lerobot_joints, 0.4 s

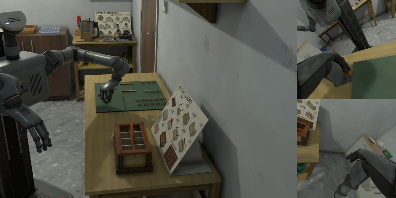R joints 26 65 5 124 63 -98 35, 534 -336 274, 0 0 -100, 100 0 0, 96, tips 17 -13 122, 29 106 123, 6 107 125, -18 107 121. L joints -43 74 39 120 119 -99 -99, 275 436 73, 1 1 -100, 36 93 1, 10, tips 17 -31 124, 24 -58 124, 6 -56 125, -13 -40 60. Torso joints 535. Base. Camera 1363 -1011 879, -44 80 -40, 87 49 2
{"right_j1.pos": 26.0, "right_j2.pos": 65.4, "right_j3.pos": 4.7, "right_j4.pos": 123.8, "right_j5.pos": 62.7, "right_j6.pos": -98.2, "right_j7.pos": 35.3, "right_grip.pos": 100, "right_thumb_x.pos": 16.8, "right_thumb_y.pos": -12.7, "right_thumb_z.pos": 121.9, "right_index_x.pos": 29.1, "right_index_y.pos": 106.0, "right_index_z.pos": 123.5, "right_middle_x.pos": 5.6, "right_middle_y.pos": 107.0, "right_middle_z.pos": 124.6, "right_ring_x.pos": -18.0, "right_ring_y.pos": 106.8, "right_ring_z.pos": 121.1, "left_j1.pos": -43.2, "left_j2.pos": 74.5, "left_j3.pos": 39.4, "left_j4.pos": 120.4, "left_j5.pos": 118.9, "left_j6.pos": -99.0, "left_j7.pos": -99.1, "left_grip.pos": 10, "left_thumb_x.pos": 17.4, "left_thumb_y.pos": -31.0, "left_thumb_z.pos": 123.6, "left_index_x.pos": 24.5, "left_index_y.pos": -57.8, "left_index_z.pos": 124.3, "left_middle_x.pos": 5.6, "left_middle_y.pos": -56.3, "left_middle_z.pos": 124.7, "left_ring_x.pos": -13.2, "left_ring_y.pos": -40.0, "left_ring_z.pos": 59.8, "t1.pos": 534.9, "forward.pos": 0.0, "left.pos": 0.0, "turn_left.pos": 0.0}

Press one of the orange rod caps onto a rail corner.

{"right_j1.pos": 26.2, "right_j2.pos": 65.5, "right_j3.pos": 4.7, "right_j4.pos": 123.8, "right_j5.pos": 62.8, "right_j6.pos": -98.4, "right_j7.pos": 35.4, "right_grip.pos": 100, "right_thumb_x.pos": 16.8, "right_thumb_y.pos": -12.7, "right_thumb_z.pos": 121.9, "right_index_x.pos": 29.1, "right_index_y.pos": 105.9, "right_index_z.pos": 123.5, "right_middle_x.pos": 5.6, "right_middle_y.pos": 107.0, "right_middle_z.pos": 124.6, "right_ring_x.pos": -18.0, "right_ring_y.pos": 106.8, "right_ring_z.pos": 121.1, "left_j1.pos": -41.2, "left_j2.pos": 78.2, "left_j3.pos": 39.7, "left_j4.pos": 119.5, "left_j5.pos": 122.3, "left_j6.pos": -98.4, "left_j7.pos": -96.8, "left_grip.pos": 0, "left_thumb_x.pos": 17.9, "left_thumb_y.pos": -40.1, "left_thumb_z.pos": 121.2, "left_index_x.pos": 24.5, "left_index_y.pos": -53.5, "left_index_z.pos": 122.9, "left_middle_x.pos": 5.6, "left_middle_y.pos": -51.5, "left_middle_z.pos": 123.0, "left_ring_x.pos": -13.2, "left_ring_y.pos": -41.0, "left_ring_z.pos": 57.4, "t1.pos": 533.6, "forward.pos": 0.0, "left.pos": 0.0, "turn_left.pos": 0.0}
